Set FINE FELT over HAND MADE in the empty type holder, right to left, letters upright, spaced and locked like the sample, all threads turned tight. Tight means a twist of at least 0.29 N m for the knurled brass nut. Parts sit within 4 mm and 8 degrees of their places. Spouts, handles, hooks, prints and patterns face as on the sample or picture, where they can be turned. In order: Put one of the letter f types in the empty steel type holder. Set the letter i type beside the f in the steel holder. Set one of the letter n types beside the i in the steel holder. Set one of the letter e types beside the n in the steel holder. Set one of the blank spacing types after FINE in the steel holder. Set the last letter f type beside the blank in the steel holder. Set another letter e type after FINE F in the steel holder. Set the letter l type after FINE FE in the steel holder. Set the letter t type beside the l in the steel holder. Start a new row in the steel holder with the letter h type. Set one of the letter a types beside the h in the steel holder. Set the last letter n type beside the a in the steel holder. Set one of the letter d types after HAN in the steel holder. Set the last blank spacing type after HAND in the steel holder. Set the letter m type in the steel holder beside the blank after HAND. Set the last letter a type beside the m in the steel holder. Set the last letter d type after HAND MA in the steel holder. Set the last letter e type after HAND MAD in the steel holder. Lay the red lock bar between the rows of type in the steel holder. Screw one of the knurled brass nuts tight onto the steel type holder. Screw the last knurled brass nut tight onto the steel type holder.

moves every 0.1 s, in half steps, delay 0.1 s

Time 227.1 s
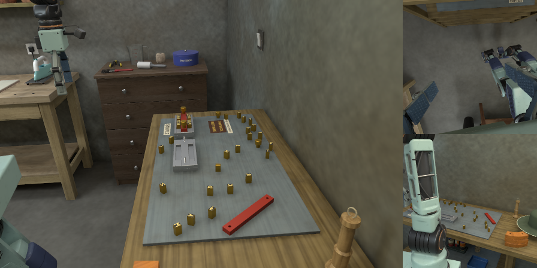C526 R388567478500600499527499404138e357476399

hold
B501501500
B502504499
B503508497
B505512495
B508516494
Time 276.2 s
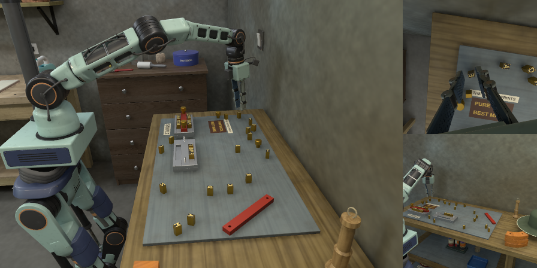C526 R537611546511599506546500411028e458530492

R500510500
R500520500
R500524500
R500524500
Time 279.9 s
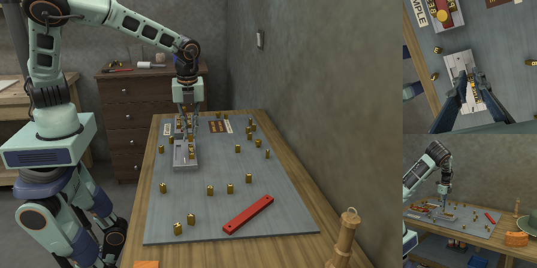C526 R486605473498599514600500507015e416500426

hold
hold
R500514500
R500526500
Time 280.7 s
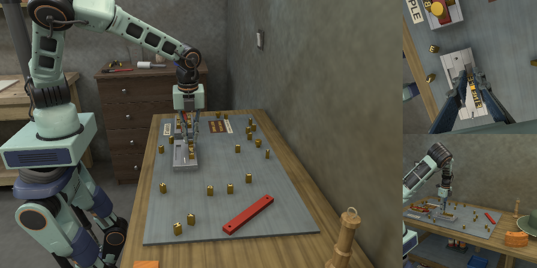C526 R486611473498599514600501507015e419502425

R501512498
R501508498
R501504498
hold
hold
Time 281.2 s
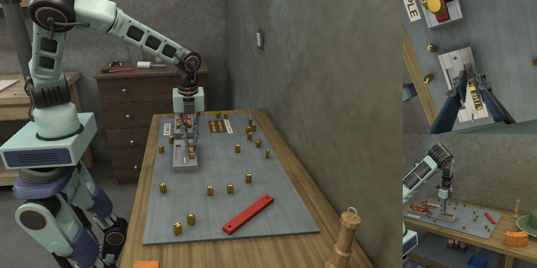C526 R486613472498599514600501507015e419503425

R500504500500500500513
hold
R500502500
hold
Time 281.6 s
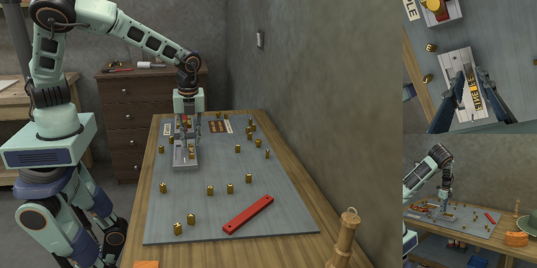C526 R486614472498599514600501507028e420503425

R500492500
R500482500
R496474500498496499500
R487470499498488499500
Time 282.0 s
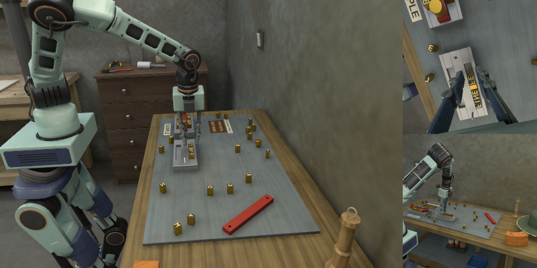C526 R486610472498599513600500508028e418502425

R470476501496468499500
R441488503492442499500e474490490
R421498506489422496500e464490486
R407502507489410494500e454488485
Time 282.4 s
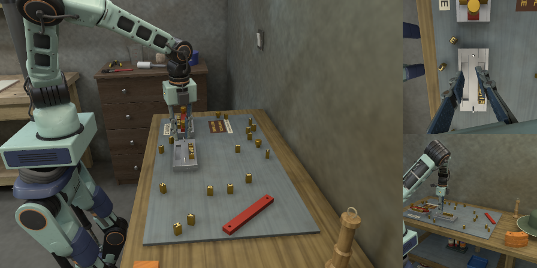C526 R474607473497600507588500547028e411499424

R414506506489416494500e457490484
R435512503493434495500e470496484
R461514502497460497500e483502487
R482512502500482500500e497504492
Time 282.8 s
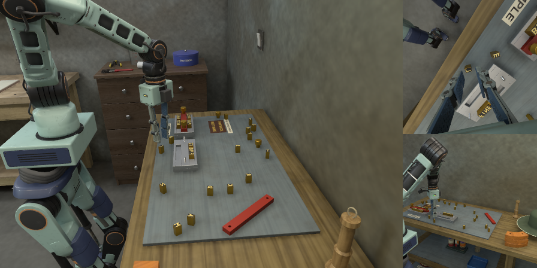C526 R460609474500600500554500584028e404497421

R495508502e503504497
R499504502e504504500
hold
hold
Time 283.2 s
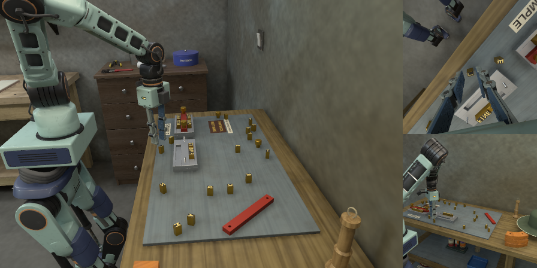C526 R459610474499600500553500585028e404498421

R500510500
R500520500500502500500
R501524498
R500524500
